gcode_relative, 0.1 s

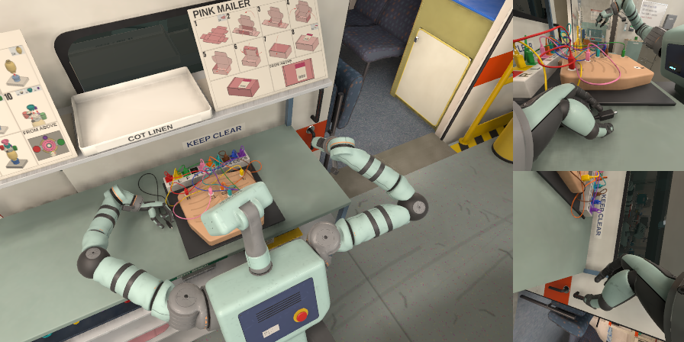R 479 -429 180, 38 -57 -73, 84 54 3, 16, tips 12 19 104, 13 59 105, 6 37 62. L 534 202 11, -75 -18 -64, -24 97 0, 16, tips 13 -19 104, 13 -59 105, 5 -36 62. Base. Camera -221 177 1096, 58 -27 -76, -44 -90 -2

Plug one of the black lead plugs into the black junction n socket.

T1 G91 G1 X0.0 Y0.0 Z0.0 A0.0 B0.0 C0.0 S16.9
T2 G91 G1 X0.0 Y0.0 Z0.0 A0.0 B0.0 C0.0 S11.8
T2 M100 (thumb) 0.2 -5.1 0.0
T2 M100 (index) 0.1 4.1 0.0
